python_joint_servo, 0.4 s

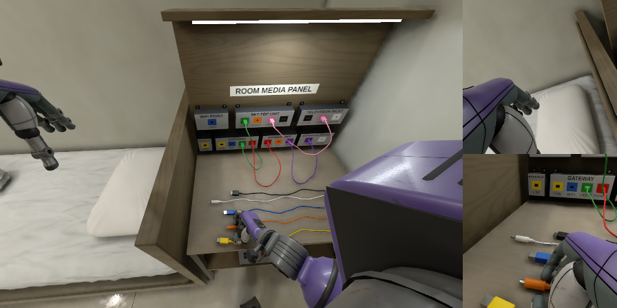R joints -21 20 -12 128 -8 -35 64, 294 -128 803, 27 48 -84, 91 -41 5, 12, tips 17 28 107, 17 66 108, 7 44 74, -10 40 66. L joints 98 45 -50 122 63 -108 61, 468 153 1187, 0 0 -100, -100 0 0, 96, tips 15 12 123, 21 -106 124, 4 -106 125, -13 -107 122. Torso joints 483. Base. Head -27 46. Camera 131 -36 1375, 62 -31 -72, -45 -89 0
right.servo_j([-0.361, 0.343, -0.215, 2.231, -0.144, -0.619, 1.126])
right.gripper.move(0.012)
right.move_thumb(0.017, 0.028, 0.107)
right.move_index(0.017, 0.066, 0.108)
right.move_middle(0.007, 0.044, 0.074)
right.move_ring(-0.010, 0.040, 0.066)
left.servo_j([1.712, 0.785, -0.867, 2.122, 1.101, -1.876, 1.057])
left.gripper.move(0.096)
left.move_thumb(0.015, 0.012, 0.123)
left.move_index(0.021, -0.106, 0.124)
left.move_middle(0.004, -0.106, 0.125)
left.move_ring(-0.013, -0.107, 0.122)
torso.move(0.483)
base.move(0.000, 0.000, 0.000)
head.move(-0.467, 0.799)

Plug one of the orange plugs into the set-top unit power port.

right.servo_j([-0.349, 0.339, -0.216, 2.197, -0.143, -0.596, 1.126])
right.move_thumb(0.017, 0.027, 0.107)
left.servo_j([1.712, 0.785, -0.868, 2.120, 1.099, -1.875, 1.055])
base.move(0.000, 0.000, 0.001)
